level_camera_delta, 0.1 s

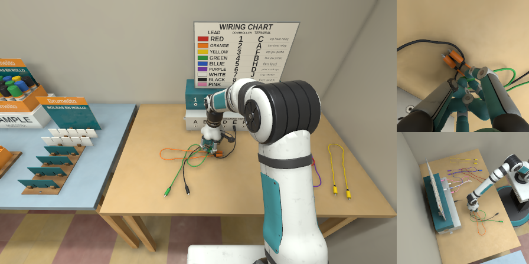R 63 676 568, -2 100 -5, -99 -1 11, 20, tips 0 24 109, 17 -4 146, 9 20 148, 4 -8 126, 23 9 80. Base. Head 0 45. Camera 1557, 0 71 71, 100 0 0

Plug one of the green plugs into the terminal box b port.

R491503538501477501504t500504490i497507498m500492498r506494489l498498514
